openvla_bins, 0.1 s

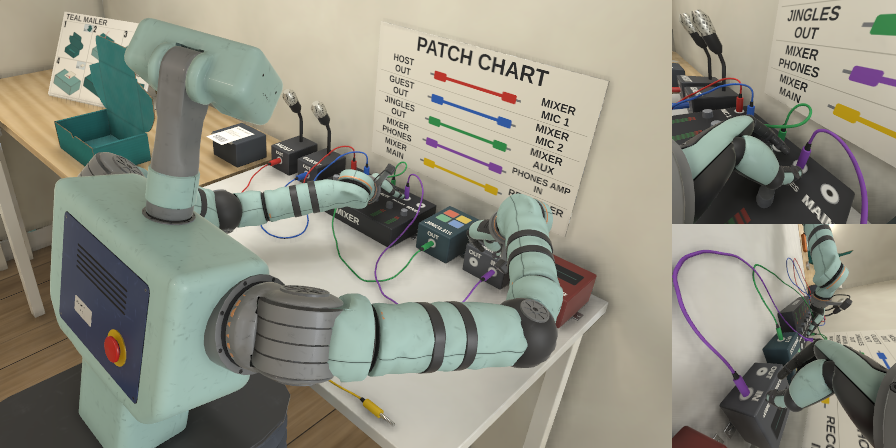R 309 56 1207, 35 54 77, -69 -40 60, 10, tips 12 23 105, 13 55 105, 5 37 62. L 152 -78 1452, 79 32 52, 32 51 -80, 11, tips 13 -23 104, 13 -56 105, 6 -37 59. Base. Camera 1554, 3 -85 -53

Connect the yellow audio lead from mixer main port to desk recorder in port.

128 128 128 128 128 128 32 128 128 128 128 128 128 128 128 128 122 128 125 128 135 131 33 128 126 128 128 128 128 128 128 128 128 128 128
